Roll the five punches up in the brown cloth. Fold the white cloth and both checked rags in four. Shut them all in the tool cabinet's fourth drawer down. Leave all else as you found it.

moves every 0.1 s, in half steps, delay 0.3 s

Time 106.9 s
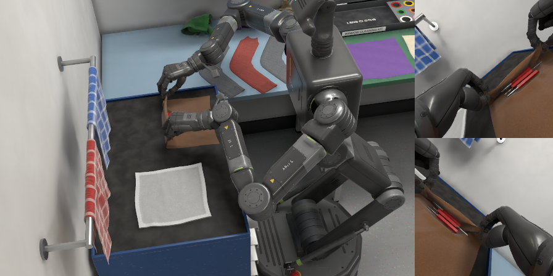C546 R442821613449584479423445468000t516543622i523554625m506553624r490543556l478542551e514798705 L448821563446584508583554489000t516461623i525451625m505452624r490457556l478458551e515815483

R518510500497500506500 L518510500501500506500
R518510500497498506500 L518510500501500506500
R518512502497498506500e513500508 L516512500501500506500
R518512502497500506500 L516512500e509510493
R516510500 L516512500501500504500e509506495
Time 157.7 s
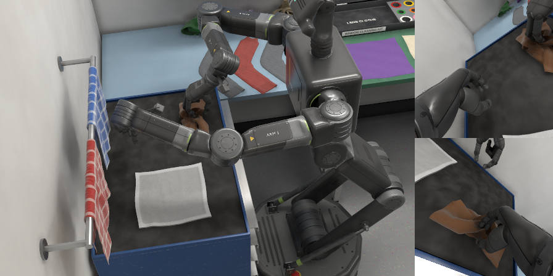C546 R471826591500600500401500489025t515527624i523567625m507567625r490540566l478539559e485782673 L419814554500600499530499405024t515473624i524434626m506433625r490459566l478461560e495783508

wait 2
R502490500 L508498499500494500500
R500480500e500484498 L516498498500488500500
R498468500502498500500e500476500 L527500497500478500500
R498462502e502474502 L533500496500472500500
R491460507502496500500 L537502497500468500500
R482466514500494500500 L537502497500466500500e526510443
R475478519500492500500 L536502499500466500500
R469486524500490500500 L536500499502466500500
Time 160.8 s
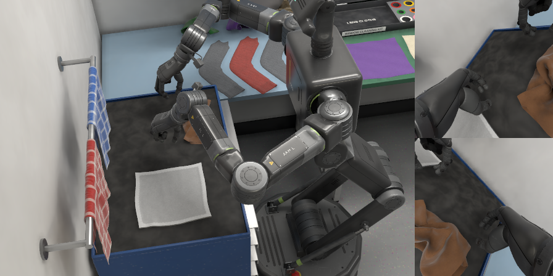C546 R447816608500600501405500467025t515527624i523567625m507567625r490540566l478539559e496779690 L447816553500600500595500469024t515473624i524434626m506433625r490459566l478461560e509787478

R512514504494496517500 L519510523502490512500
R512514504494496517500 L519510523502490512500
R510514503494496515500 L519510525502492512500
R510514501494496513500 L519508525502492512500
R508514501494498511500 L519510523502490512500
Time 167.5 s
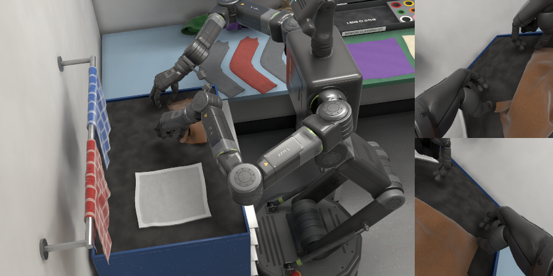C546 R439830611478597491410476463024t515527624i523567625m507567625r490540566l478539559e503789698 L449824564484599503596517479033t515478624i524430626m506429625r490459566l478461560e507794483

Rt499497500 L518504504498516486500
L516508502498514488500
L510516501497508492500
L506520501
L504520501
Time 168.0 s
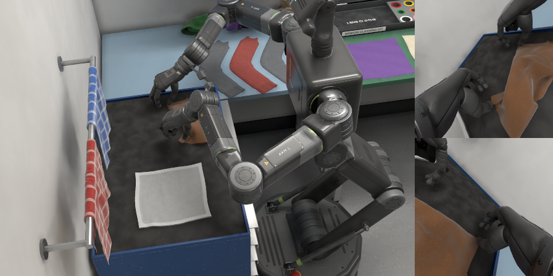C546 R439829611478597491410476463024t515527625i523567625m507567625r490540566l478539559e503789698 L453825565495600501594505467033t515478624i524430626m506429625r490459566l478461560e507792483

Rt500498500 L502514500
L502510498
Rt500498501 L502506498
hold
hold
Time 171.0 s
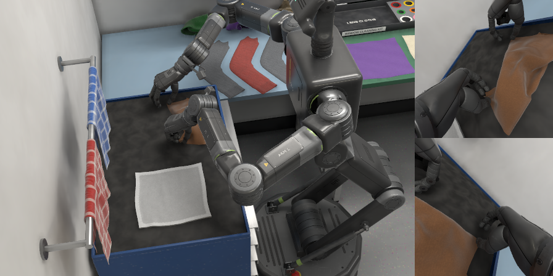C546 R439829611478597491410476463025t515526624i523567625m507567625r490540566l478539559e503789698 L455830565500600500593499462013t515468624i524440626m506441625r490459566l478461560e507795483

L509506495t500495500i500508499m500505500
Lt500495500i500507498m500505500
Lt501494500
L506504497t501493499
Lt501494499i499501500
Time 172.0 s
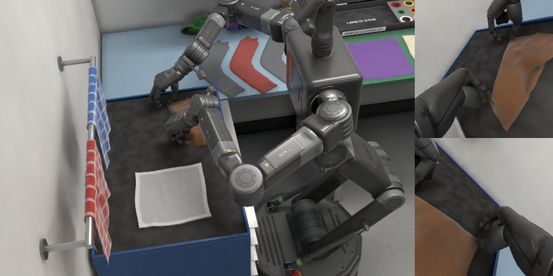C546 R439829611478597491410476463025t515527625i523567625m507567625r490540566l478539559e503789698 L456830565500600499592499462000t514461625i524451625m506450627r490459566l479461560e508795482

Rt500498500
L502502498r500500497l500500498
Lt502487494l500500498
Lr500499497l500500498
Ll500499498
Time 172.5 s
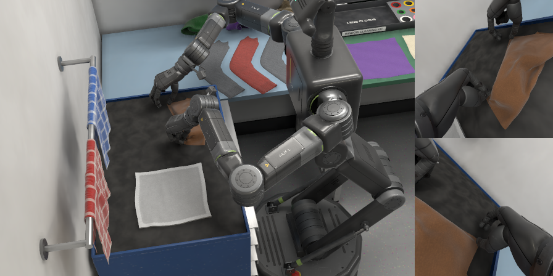C546 R439829611478597491410476463025t515527625i523567625m507567625r490540566l478539559e503789698 L457831565501600500592499462000t515451622i524453625m504456624r490460561l479461555e508795482

Lr500499498
Lr500499498l500499499
L500498498l500499499
L498496498r500499499l500499499
L496492497r500499499l500499499
L495488495
L493486495
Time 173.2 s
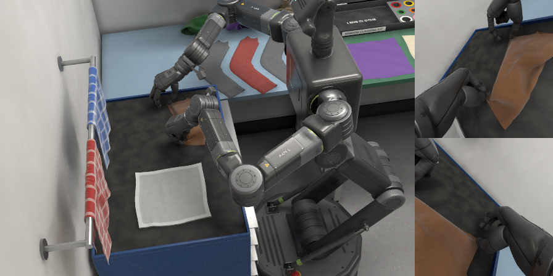C546 R439829611478597491410476463025t515527624i523567625m507567625r490540566l478539559e503789698 L456831564501600500592499462000t515450622i524453624m504456624r490458556l478459551e508795482

L489486494
L487490494
L487492494
L487494494
L485496494t501504501i499498500m503495501r500500502l501501502
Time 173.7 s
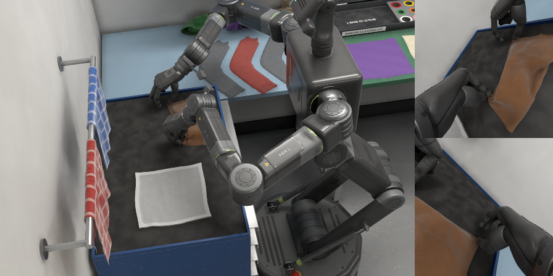C546 R439829611478597491410476463025t515527624i523567625m507567625r490540566l478539559e503789698 L455829564501600499592499462000t515450622i524453625m504456624r490457556l478458551e507794483

L485496494r500501505l501501504
Rt500499501 L485498494t501502501i498500500m502497500r500502506l501502505
L487496494t500497499i498505498m500501499r499499499l500499499
L488496496t498505501i499502499m500498501r499499497l500499498
L490496497t498506501i500501500m500497501r500500499l500500499
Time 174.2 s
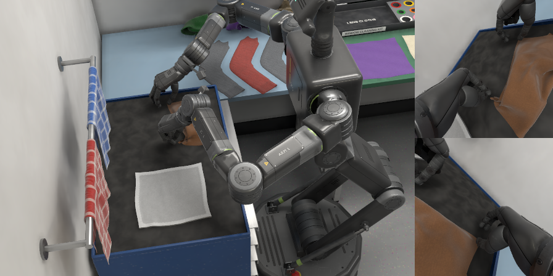C546 R439829611478597491410476463025t515526624i523567625m507567625r490540566l478539559e503789698 L450828562501600499592498462000t516450622i525450625m505453624r490458558l479459553e507793483

L492498497r500501502l501501502
Lt498505501i500501500
Lm499497502
Rt500498500 Lt497505500
Li500499500
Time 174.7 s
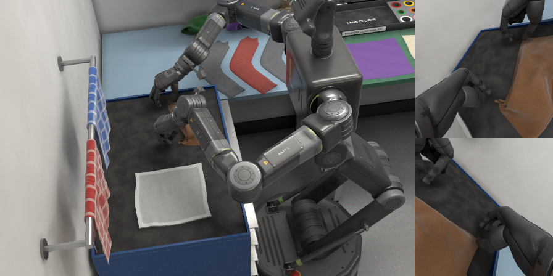C546 R439829611478597491410476463025t515527625i523567625m507567625r490540566l478539559e503789698 L447827562501600499592499462000t516450621i525449626m505453623r490459559l479460553e506793484

Lt497506501
L502496498t497505501i501499500
Rt500499500 L504488499t497505501i501498501
L506476499i502497501m499495503
L508470499t496505501
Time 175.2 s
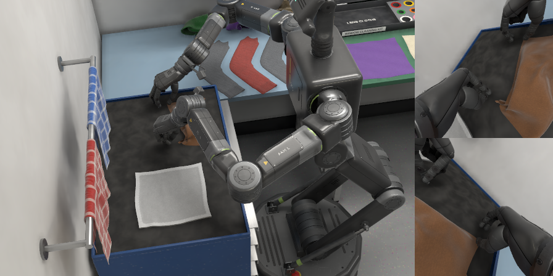C546 R439829611478597491410476463025t515527625i523567625m507567625r490540566l478539559e503789698 L447827562501600499592499462000t515452620i525451625m504454623r490459560l479460554e506793484

L508470501
L506480501t496505501
hold
hold
L502498498
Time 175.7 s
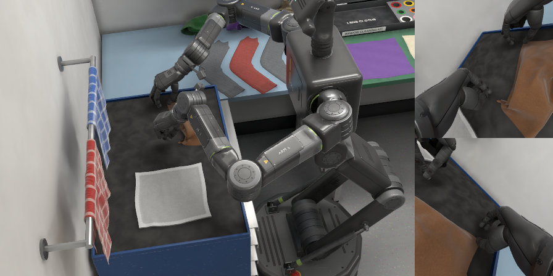C546 R439829611478597491410476463025t515527624i523567625m507567625r490540566l478539559e503789698 L448823562501600499592499462000t515452620i527448626m504454624r490459560l479460554e506791484

Li499500500
Li500498501
Lt496516504i501485503m500492503r500500502l501501501
Lt495533505i501471503m500471506r500502527l503506511
Lt499548502i497454498m500459503r497479555l500496538
Lt502541499i496466497m499454498r495443555l495464551
Lr497435530l491436534
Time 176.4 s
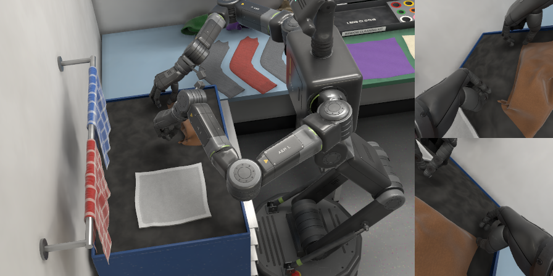C546 R439829611478597491410476463025t515527624i523567625m507567625r490540566l478539559e503789698 L448822562501600499592499462000t513458621i527444627m503448627r490459561l479460555e506790484

Lt502512497i497487496m500486496r501457506l494443508
Lt501506499m501495498l497470494
Lt501502499i498495498r501494499l499489495
Lt501500500m500499499
Lt501498501i499500500m500501499r500500499
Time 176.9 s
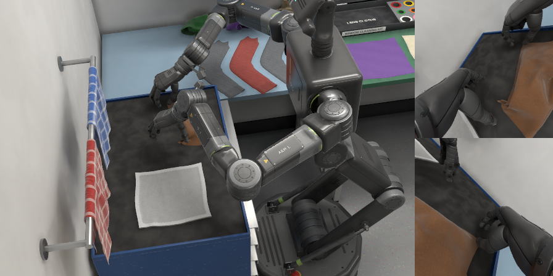C546 R439829611478597491410476463025t515527624i523567625m507567625r490540566l478539559e503789698 L448822562501600499592499462096t513510623i523399626m503395627r487399623l473407607e506790484

L504498501t501493502i500505500m500507499r500506500l500504502
L506498501500496500500t501488502i500510500m501512500r500512500l501508504
L508498501500494500500t501486501m501512500r500512500
L510500503500490500500i500505498m500512500r500512500l500504502
L512500504500488502500t500494500i500507499m500512500r500512500l500506503
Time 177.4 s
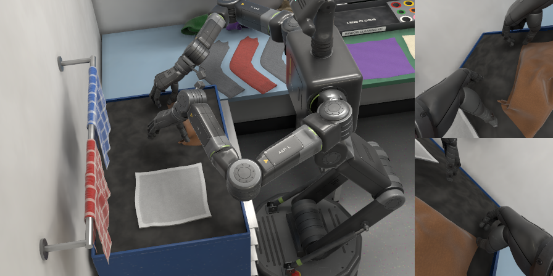C546 R439829611478597491410476463025t515527624i523567625m507567625r490540566l478539559e503789698 L448822562501600499592499462096t514511623i521400626m503396625r488396621l472397603e506790484

L514500504500488502500i500511500m500512500r500512500l500511503
L514500504500488500500t500498498i500512500m500510500r500510500l500511502
L512500504500488500500t500492500i500505500m500505500r500505500
L512500504500488500500t500488500i500504500m500503500r500503500l500505500
L512498504500488502500t500496500l500504500
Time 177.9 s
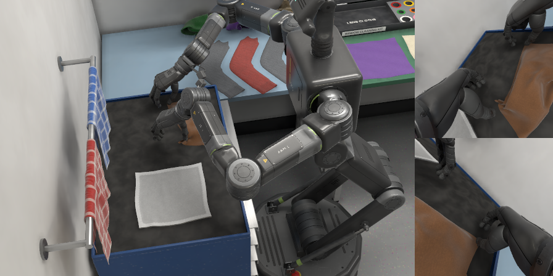C546 R439829611478597491410476463025t515527624i523567625m507567625r490540566l478539559e503789698 L450822563501600500595499469065t515496625i521415625m504416625r488416622l472410609e505791485

L514500504500488500500t500501500i500501500l500501500
L512500504500488500500t500497500i500501500l500501500e495494505
L512500504500488500500t500493500i500503500m500502500
L512500504500488502500t500499500i500501500m500501500
L514502504500490502500t500499500i500499500
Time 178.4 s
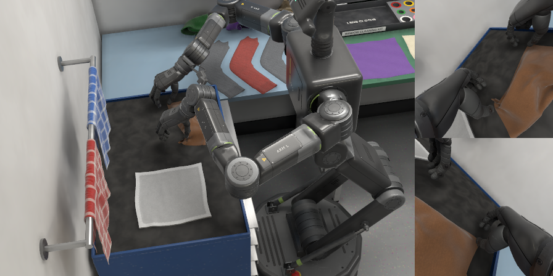C546 R439829611478597491410476463025t515527624i523567625m507567625r490540566l478539559e503789698 L452822564500600500598499479051t515488625i521422625m504422625r488422622l472419609e504791486

L512506504500490500500m500499500
L510508503500492500500i500499500
L508512503500494500500
L506512501
L502512498
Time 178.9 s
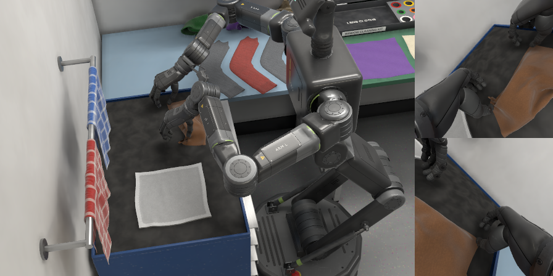C546 R439829611478597491410476463025t515527624i523567625m507567625r490540566l478539559e503789698 L455823565500600500599500489046t515484625i521423625m504423625r488422622l472420609e503790488

L502512498
L502514498
L502512498
L502510498
L502508498
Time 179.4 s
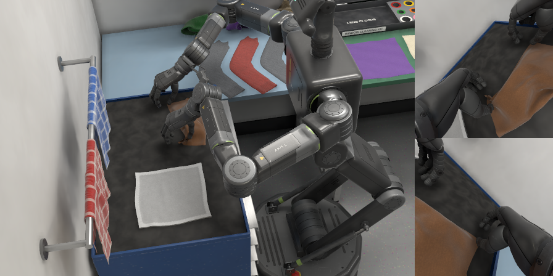C546 R439829611478597491410476463025t515527624i523567625m507567625r490540566l478539559e503789698 L456827565500600500600500491046t515484625i521423625m504423625r488422622l472420609e503792488

L502506498
hold
hold
hold
hold
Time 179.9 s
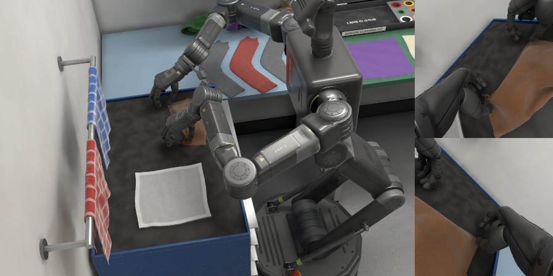C546 R439829611478597491410476463025t515527624i523567625m507567625r490540566l478539559e503789698 L456830565500600500600500491046t515484625i521423625m504423625r488422622l472420609e504794488

L502500500
L502504500
L502506498
L502504498
L502504498
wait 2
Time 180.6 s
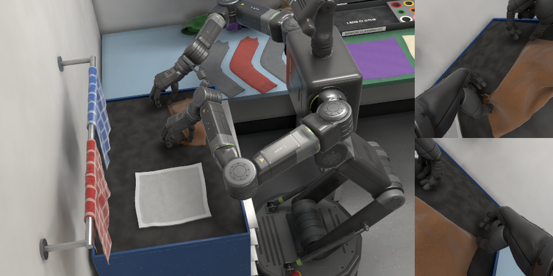C546 R439829611478597491410476463025t515527624i523567625m507567625r490540566l478539559e503789698 L456830565500600500600500491046t515484625i521423625m504423625r488422622l472420609e504794488

L502504498
Rt499498500
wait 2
Lt500496500i500504500m500504500r500504500l500504500
L502504498500500500500t500495500i500505500m500505500r500505500l500505500
L502504498500500498500t500495500i500505500m500505500r500505500l500505500
Lt500495500i500505500m500505500r500505500l500505500
L500504498500500498500t500495500i500505500m500505500r500505500l500505500
Lt500495500i500506500m500505500r500505500l500505500
Rt500498501 Lt500495500i500506500m500505500r500505500l501505500
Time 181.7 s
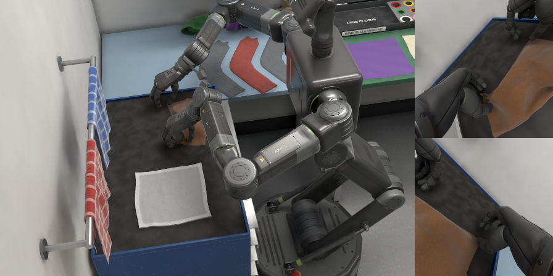C546 R439830611478597491410476463024t515527624i523567625m507567625r490540566l478539559e503789698 L456830565501600500600499491039t515482625i521427625m504427625r488427622l472425609e504794488

Lt500495500i500506500m500505500r500505500l501505500
Lt500494500i500507500m500505500r500505500l500505500
Lt500494500i500507500m500505500r500505500l500505500
Lt500494500i500508500m500505500r500505500l500505500
Lt500494500i500508499m500506500r500505500l500505500
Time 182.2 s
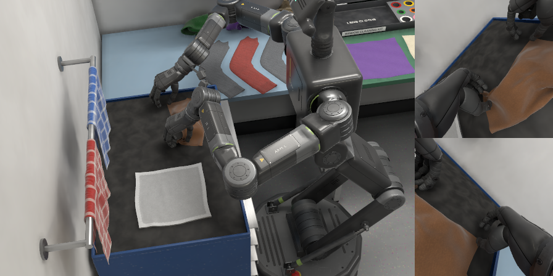C546 R439829611478597491410476463025t515527624i523567625m507567625r490540566l478539559e503789698 L455830565502600500600498491026t515475625i521433626m504435625r488435622l473433609e504794488

L504504497t500494500i500509499m500506500r500505500l500505500
Lt500494499i500508499m500506499r500505500l500505500
Lt500493500i500506500m500506500r500505500l500505500
Lt500494500i500506500m500505500r500505500l500505500
Lt500493500i500507499m500505500r500505500l500505500
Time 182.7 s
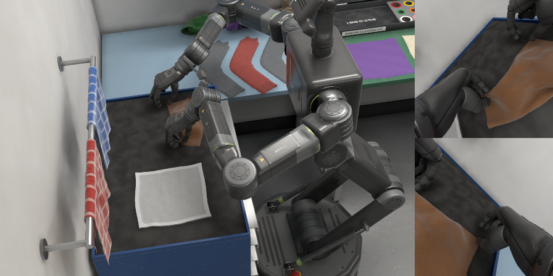C546 R439829611478597491410476463024t515527625i523567625m507567625r490540566l478539559e503789698 L455830566502600500600498491011t515468625i521442626m504443626r488442622l472440609e504794488

Lt501494498i500505498m500502499r500505500l501506500
Lt501488496i499507497m500504498
Lt501484495i499509497m500504498
hold
hold
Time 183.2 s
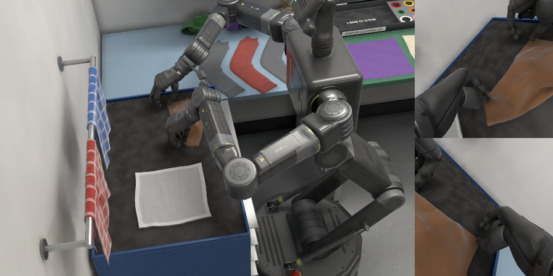C546 R439829611478597491410476463024t515527625i523567625m507567625r490540566l478539559e503789698 L456830565502600500600498491000t515464626i522449626m504450626r488451622l472449609e504794488

Lt502483495m501504498
Li498509497m501505498
Rt500497500
hold
L500502498t502476491i498513495m500507497
Lt503473489i498515494m500507496
hold
L502500498
hold
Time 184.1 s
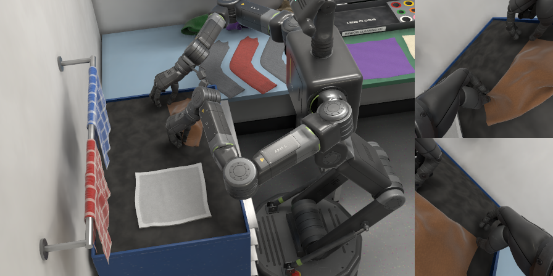C546 R439829611478597491410476463025t515527624i523567625m507567625r490540566l478539559e503789698 L456830565502600500600498491000t514464626i521449626m504451626r488453622l473451609e504794488

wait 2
L502496498
L501494496
L499490496
L497486496
L494484497
Rt500498501 L492486497
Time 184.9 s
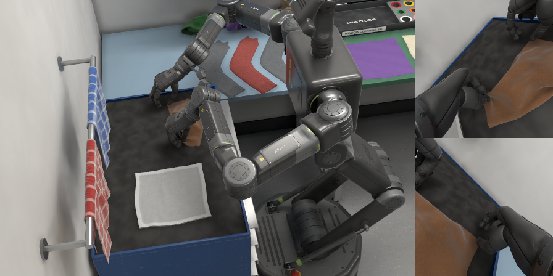C546 R439829611478597491410476463025t515526624i523567625m507567625r490540566l478539559e503789698 L455830565502600500600498491000t514463625i520450626m503451625r488453622l473451609e504794488

L488490496
L489490494
L489492494
L491494495
L492496497
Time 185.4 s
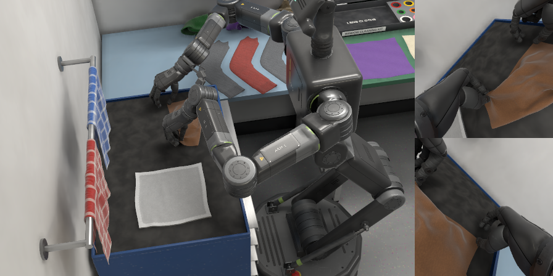C546 R439829611478597491410476463025t515527624i523567625m507567625r490540566l478539559e503789698 L453827565502600500600498491000t514463625i520450626m503451625r488453622l473451609e503793488

Rt500498500 L496496497
hold
hold
hold
R500500498
